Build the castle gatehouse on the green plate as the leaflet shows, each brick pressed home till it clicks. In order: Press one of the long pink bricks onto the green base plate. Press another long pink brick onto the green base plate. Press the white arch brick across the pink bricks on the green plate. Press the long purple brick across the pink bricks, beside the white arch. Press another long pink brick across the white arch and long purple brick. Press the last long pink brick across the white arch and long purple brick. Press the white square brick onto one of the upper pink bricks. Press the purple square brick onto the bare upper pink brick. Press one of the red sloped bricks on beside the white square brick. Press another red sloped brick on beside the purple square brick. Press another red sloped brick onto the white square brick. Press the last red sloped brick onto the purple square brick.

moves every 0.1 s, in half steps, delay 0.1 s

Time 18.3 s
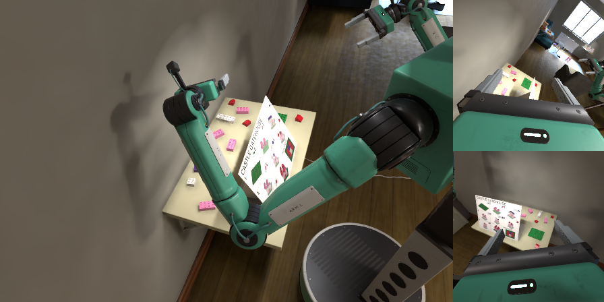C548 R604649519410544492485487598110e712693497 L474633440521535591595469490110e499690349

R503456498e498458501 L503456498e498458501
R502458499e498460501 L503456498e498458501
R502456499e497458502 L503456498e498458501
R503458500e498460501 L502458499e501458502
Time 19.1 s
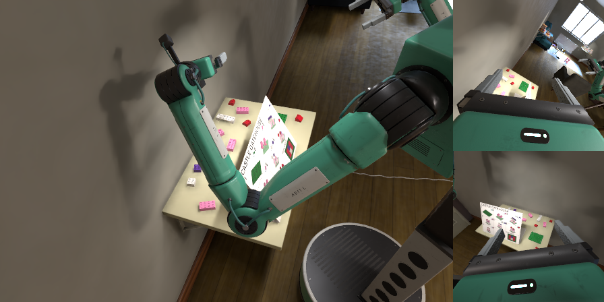C548 R604631519410544492485487598110e712675497 L474615440521535591595469490110e499672349

R502464499e499462496 L503464498e504462502
R502470499e501466492 L502468499e506466501
R503478498e501476494 L503478498e504476502
R503486498e499488498 L503486498e501486502
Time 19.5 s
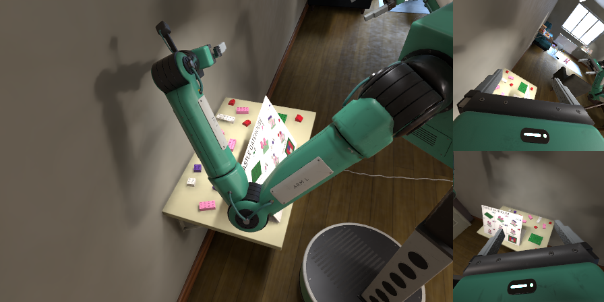C548 R604624519410544492485487598110e712667496 L474608440521535591595469490110e500664348

hold
hold
L502496499
hold
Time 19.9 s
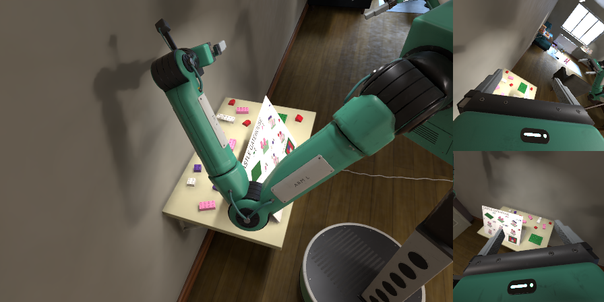C548 R604624519410544492485487598110e712665495 L474608440521535591595469490110e501663348

hold
B500500501
B502499506
B504498515
B507497525
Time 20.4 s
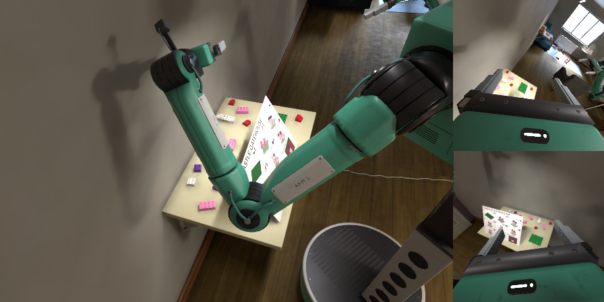C548 R602623519410544491484487598110e712665496 L474607438520535592595469491110e501663348

B509495534
B512494543
B514493551
B516493558
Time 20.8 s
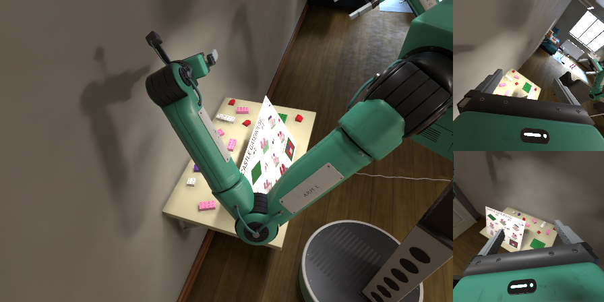C548 R587624519412544482474487596110e700665507 L468607426510535593595469501110e504663339

B518492565
B520491571
B521491576
B522491580
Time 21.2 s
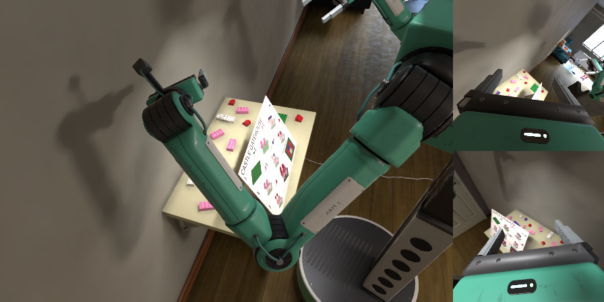C548 R560623516417544465456487589110e674665525 L461607401492535593593469520110e513663324

B523490583
B523489584
B523490584
B523490583
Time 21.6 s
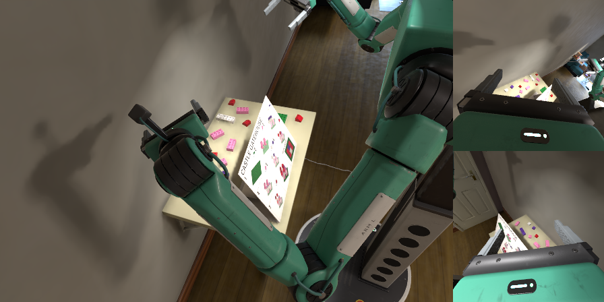C548 R524624502430544444433487573110e627665543 L460607364467535588584469544110e533663303

B523490582
B522490579
B521491574
B519492568
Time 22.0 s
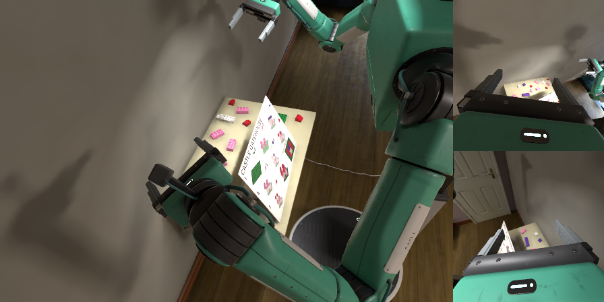C548 R500624485443544431420487558110e597665546 L466607338449535579573469561110e547663293

B517492563
B515493556
B513494548
B511495539
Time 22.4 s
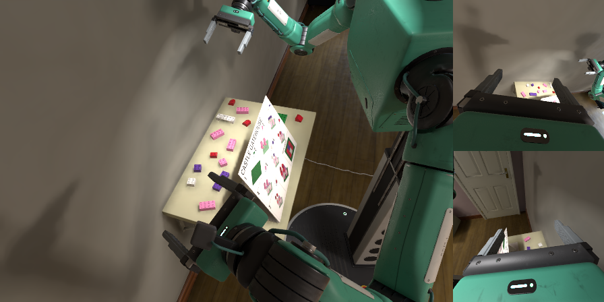C548 R483623467456544422411487543110e566665545 L475607316436535569562469573110e564663286

B508496531
B506497521
B503498512
hold
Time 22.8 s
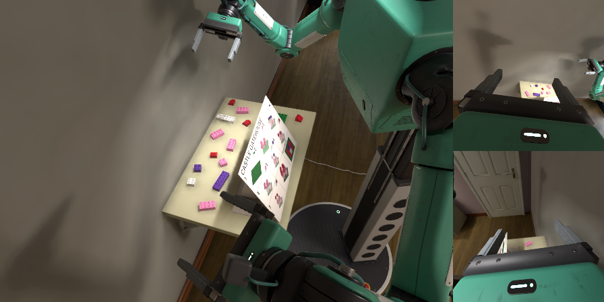C548 R476623458463544418407487535110e550665541 L481607306431535563555469577110e573663284

hold
hold
hold
hold
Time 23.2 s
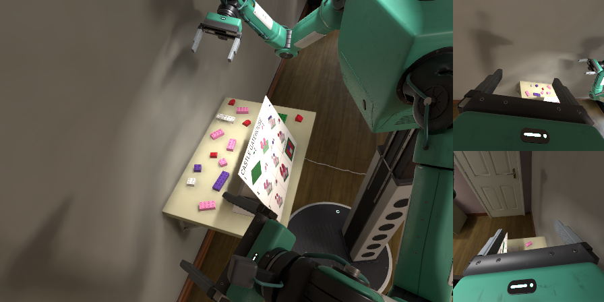C548 R476623458463544418407487535110e549665541 L481607306431535563555469578110e574663284

R505488493498502504469
R509476484496506505500
R514466467494510508500
R517460449493514512500
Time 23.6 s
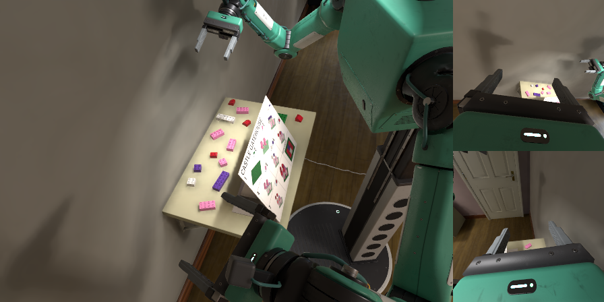C548 R477621455459541419409486538079e549665540 L481607306431535563555469578110e574663284

R519464425491516516500
R517472407488518519500e467536423
R511488398488518519500e476550403
R502508399488518519500e494556396
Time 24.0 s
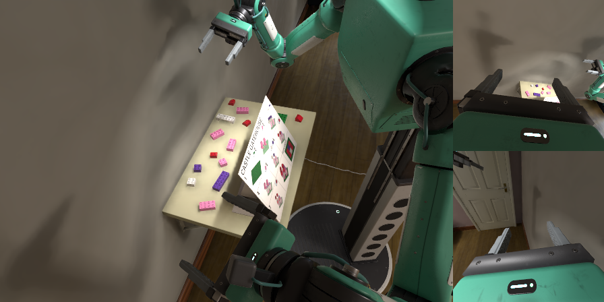C548 R480614439445530422416478550079e543670531 L481607306431535563555469578110e574663284

R487534412490516518500e524560406
R475558431491514516500
R463576458493510512500
R455590479493508510500
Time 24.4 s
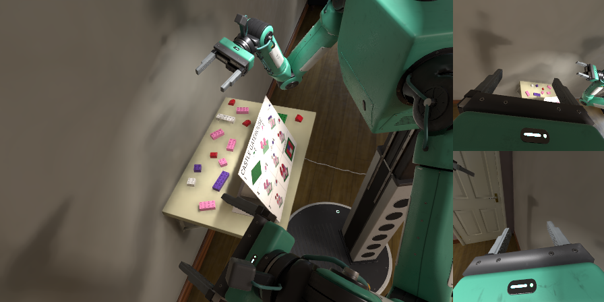C548 R476623420434518427425473560079e547682511 L481608306431535563555469577110e574663284

R452596495496506509500
R454600500497504507500
R458600502
R462602501501498503500
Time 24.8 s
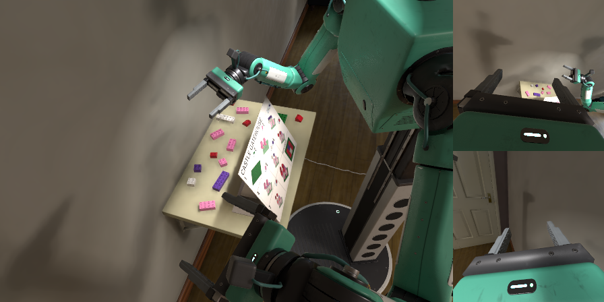C548 R466643418431512429429470564079e560687510 L481607306431535563555469578110e574663284

R467602501504496502500
R472606499505492498500e488480545
R476606496507490494500e469472548
R478608495508488491500
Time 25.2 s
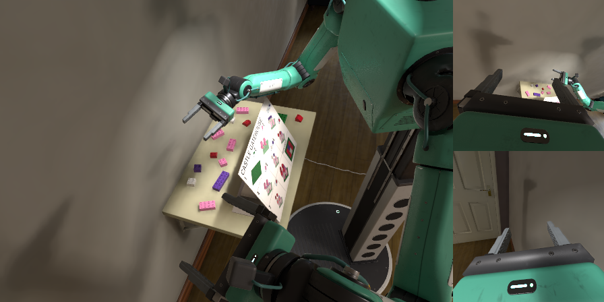C548 R459665417434514426426469560079e562686516 L481607306431535563555469578110e574663284

R484608491511484489500
R489610489514480488500
R491610490514478487500
R495612491518478484500
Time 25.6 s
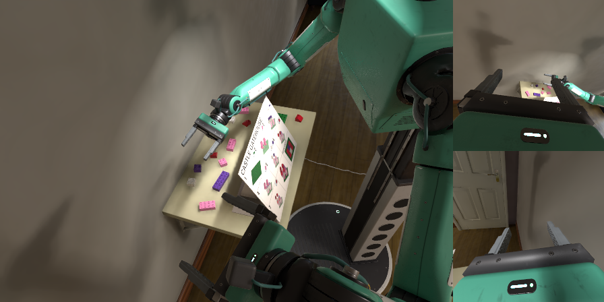C548 R456689415445525420417470548079e551677526 L481607306431535563555469578110e574663284

R497612492520476483500
R501608492521474481500
R503602493519474480500
R508598491519474480500
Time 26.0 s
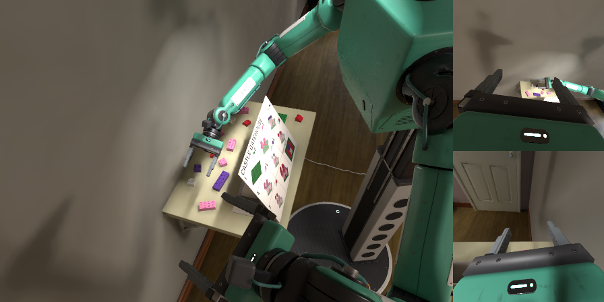C548 R455713413464542417407476528079e535666528 L481607306431535563555469578110e574663284

R508596492519474480500
R507594494521476481500
R508592497520476483500
R507584499520476483500
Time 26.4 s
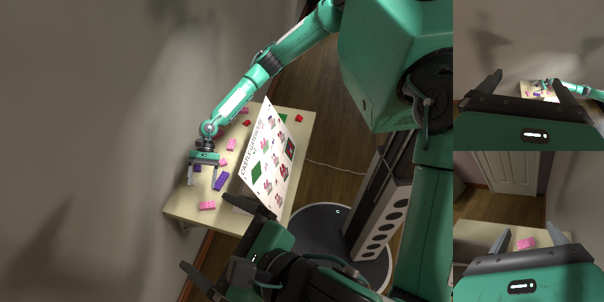C548 R456733411486558419401487508079e529669516 L481607306431535563555469578110e574663284

R508572501518480484500
R507558503514484488500
R507542505510490491500
R505526504507494494500
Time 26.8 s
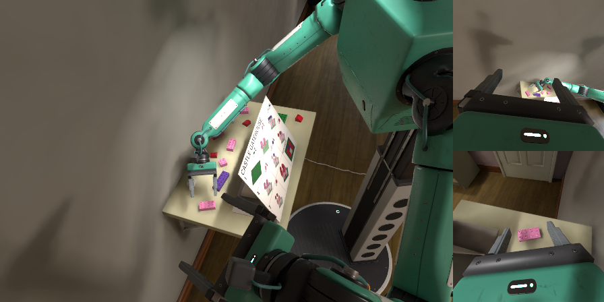C548 R457748411504567425400498493079e523669503 L481608306431535563555469578110e574663284

R504512502503496497500
hold
hold
hold
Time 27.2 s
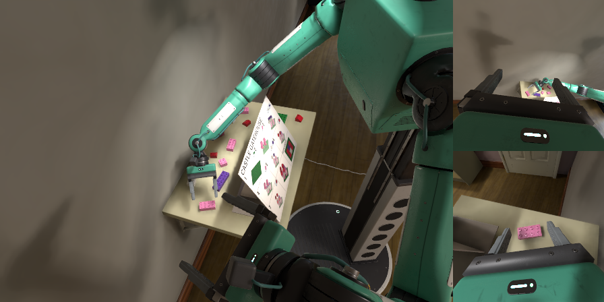C548 R457751411507568427400500491079e521669498 L481607306431535563555469578110e574663284

R501498503
hold
R501498503504500502500
R504498502508500501500
R504500502514500502500
R504500502521500502500
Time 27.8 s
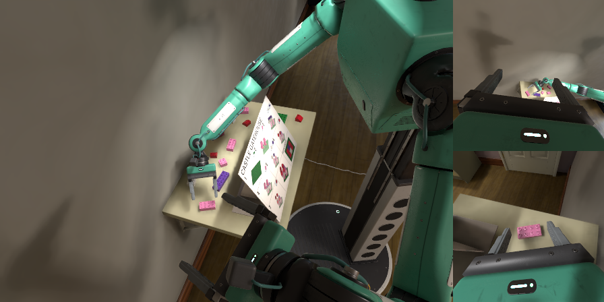C548 R457751411507570429400500491079e521668499 L481607306431535563555469577110e574663284

R506500500528500501500
R506502500532500502500
R504502500533500503500
R503502499532500502500
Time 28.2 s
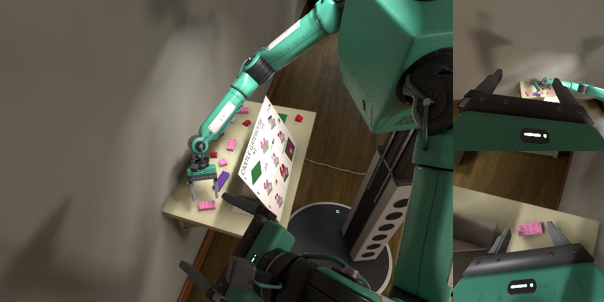C548 R458752411505582443400500491079e516664499 L481607306431535563555469578110e574663284

R503500499527500503500
R502500501523500503500
R503500503517500501500
R503500503511500500500
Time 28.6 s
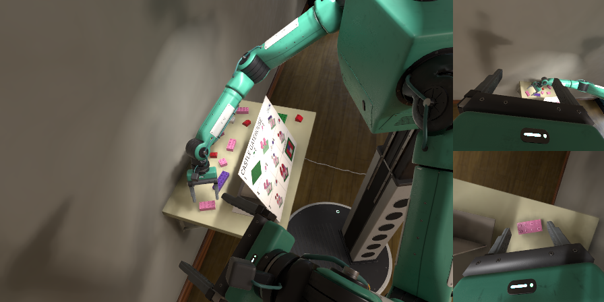C548 R458752411503593463400500491079e510658494 L481607306431535563555469577110e574663284

hold
R503498503502500501500
hold
hold
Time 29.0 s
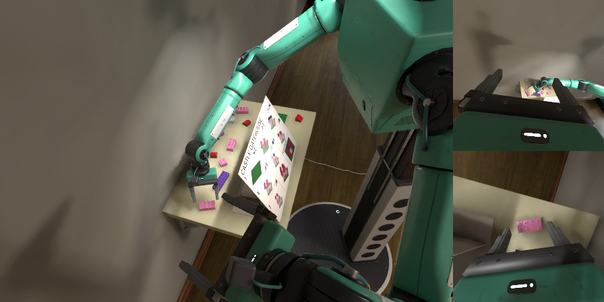C548 R458753411503594466400500491079e510658493 L481607306431535563555469577110e574663284

R502498501
hold
hold
R504496502
hold
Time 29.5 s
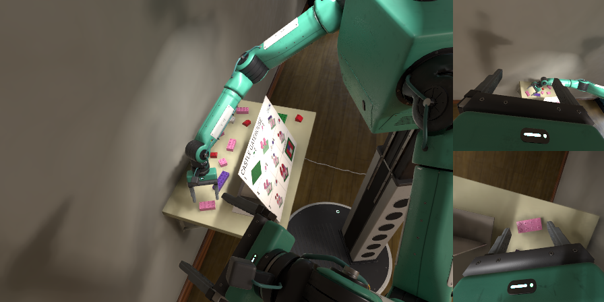C548 R458753411503594466400500491079e510658493 L481607306431535563555469577110e574663284

hold
hold
R503512499
R503528497
R503538497
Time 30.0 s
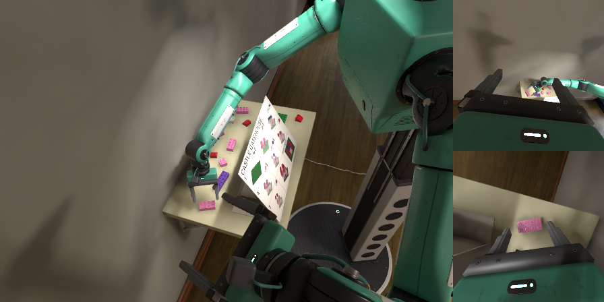C548 R458754410503594466400500491079e511659491 L481607306431535563555469578110e574663284

R502538501
R502532501
R501522503
R502510501
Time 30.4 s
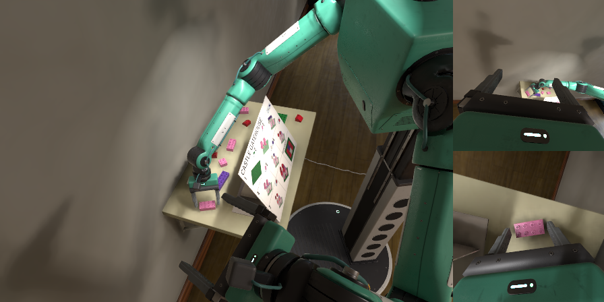C548 R458761410503594466400500491079e512662487 L481607306431535563555469578110e574663284

hold
hold
R501496503
hold
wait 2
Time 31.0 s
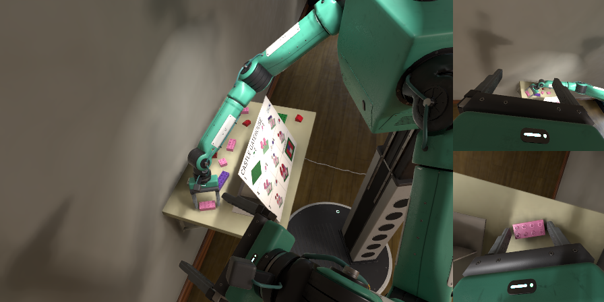C548 R458763410503594466400500491079e513662486 L481607306431535563555469577110e574663284

R501496503
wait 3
R501498503500500500472
hold
hold
